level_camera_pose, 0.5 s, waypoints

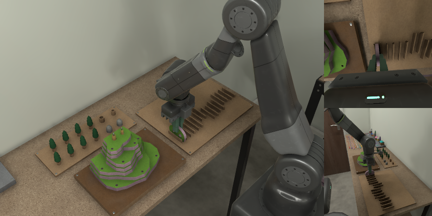R 47 924 892, 0 100 0, 72 0 69, 9. Base. Camera 972, 0 68 73, 100 1 0
R512731473500600500572500569009 B500500500

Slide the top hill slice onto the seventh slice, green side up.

R510718472492600502575505566007
